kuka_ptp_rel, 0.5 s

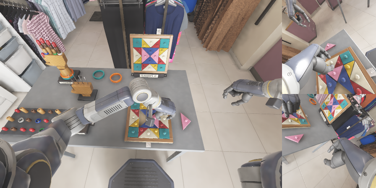R joints 96 73 -82 100 95 -70 -35, 413 -390 151, 0 0 -100, 82 57 0, 15, tips 15 26 124, 15 68 125, 7 44 75, -10 40 66, -21 39 60. L joints 15 45 -73 100 55 -74 -14, 350 -100 74, -1 1 -100, -9 100 1, 14, tips 15 -26 124, 15 -68 126, 7 -43 74, -10 -40 66, -22 -39 59. Torso joints 528. Base. Head 2 55. Camera 105 1 618, 57 2 -82, 3 -100 0

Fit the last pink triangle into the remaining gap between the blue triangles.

R: PTP_REL {A1 0.00, A2 0.09, A3 0.06, A4 0.15, A5 0.01, A6 -0.03, A7 0.17}
L: PTP_REL {A1 -21.91, A2 6.09, A3 5.82, A4 -16.49, A5 -6.52, A6 7.11, A7 13.09}
L: GRIP(13.9)
